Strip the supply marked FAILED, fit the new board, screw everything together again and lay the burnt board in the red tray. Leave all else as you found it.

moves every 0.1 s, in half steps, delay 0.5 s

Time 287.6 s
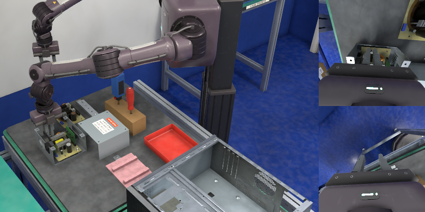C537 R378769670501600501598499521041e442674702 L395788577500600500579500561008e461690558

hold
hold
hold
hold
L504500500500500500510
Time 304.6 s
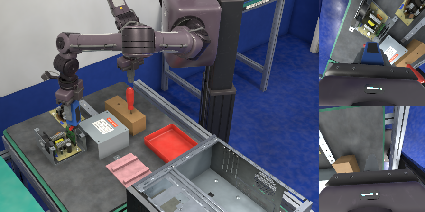C537 R472772652500600500579500561000e443675713 L424749561500600499537500593042e487654530

L502516502
R500500500 L502516502
hold
hold
hold
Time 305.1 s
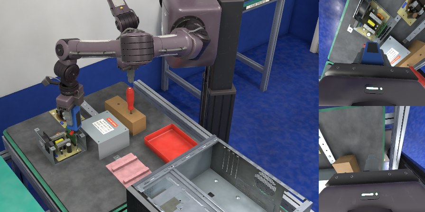C537 R472772652500600500579500561000e443675713 L424754561500600500537500593042e486658529

hold
hold
hold
hold
hold
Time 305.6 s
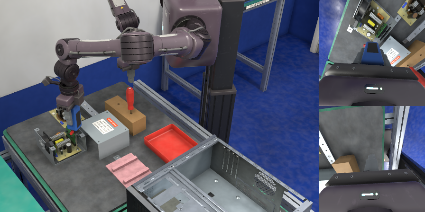C537 R472772652500600500579500561000e443676713 L424754561501600499537500593042e485658529

hold
L504514502
hold
L504514502
hold
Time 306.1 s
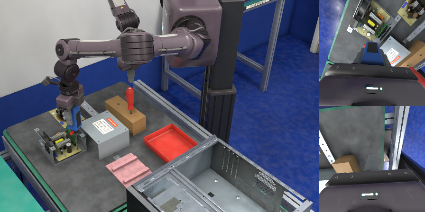C537 R472772652500600500579500561000e443676713 L424754561501600499537500593042e485658529

L502514500
hold
hold
L504514502
hold
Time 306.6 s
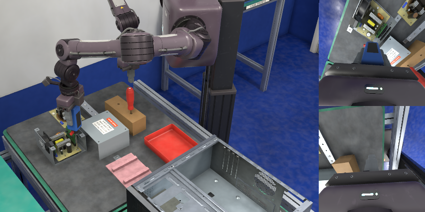C537 R472772652500600500579500561000e443675713 L424754561500600499537500593042e485658529

hold
hold
hold
hold
hold
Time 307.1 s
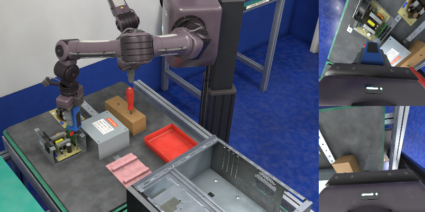C537 R472772652500600500579500561000e443675713 L424755561500600500537500593042e485658529

hold
hold
hold
hold
hold
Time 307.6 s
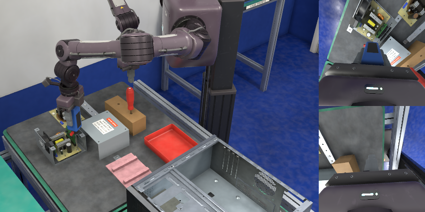C537 R472772652500600500579500561000e443675713 L424755561500600500536500593042e485659529

hold
hold
hold
hold
hold
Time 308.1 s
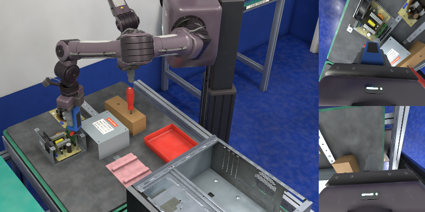C537 R472772652500600500579500561000e443675713 L424755561500600500536500593042e485659529

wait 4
L504506502
L504498502
L504496502500494500500
L504492502500486500500
L504480502500488500500
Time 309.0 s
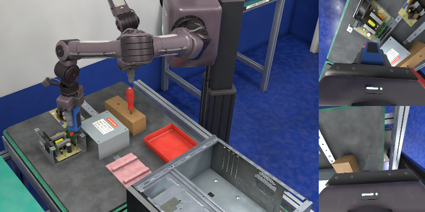C537 R472772652500600500579500561000e443675713 L424755561500600500536500593042e485659529

L504466502
L502444502
L502428502
L500424504e508466512
L496428506500498500500e502466518
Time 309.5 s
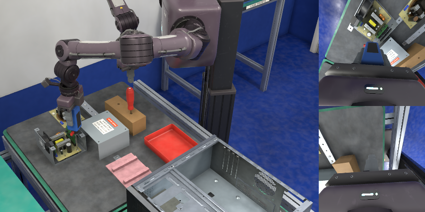C537 R472772652500600500579500561000e443675713 L424754560501600500530500596042e486658528

L476444518500496500500e483464536
L452464529500492500500e461470555
L427480541500488500500e439486573
L413490551500484500500e429502587
L413498553498484500500
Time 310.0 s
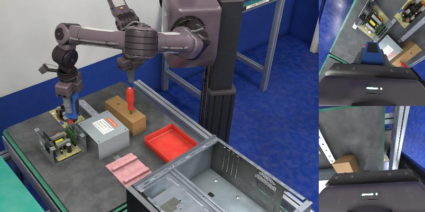C537 R472772652500600500579500561000e443675713 L424736561500600500529500596042e489651530

L423504547498486502500
L445508535500490502500
L470510520500494502500
L490506506
L500500500
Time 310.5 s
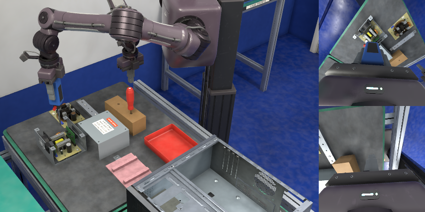C537 R472772652500600500579500561000e443675713 L404732571502600500517500598042e474648549

hold
hold
hold
hold
hold
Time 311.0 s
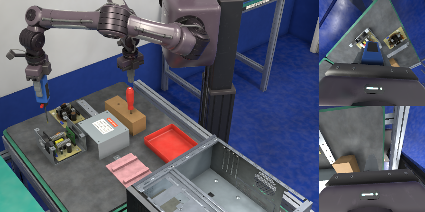C537 R472772652500600500579500561000e443675713 L394734576500600500512500599042e467652559

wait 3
L506498498
hold
L504496500
hold
hold
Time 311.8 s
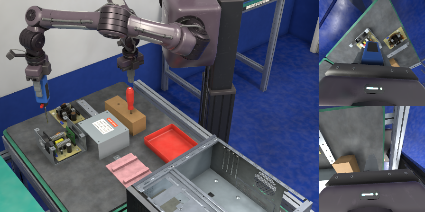C537 R472772652500600500579500561000e443675713 L394734576500600500512500599042e467652559

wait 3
L504518498
L504538496
L504548496
L504548498
L504538500
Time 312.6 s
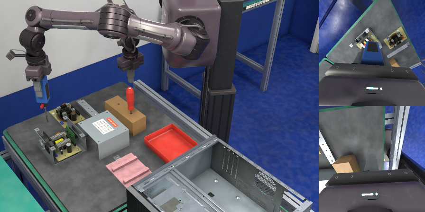C537 R472772652500600500579500561000e443675713 L395734576500600500512500599042e467652559

L504522502
L504506502
L504498502
hold
hold
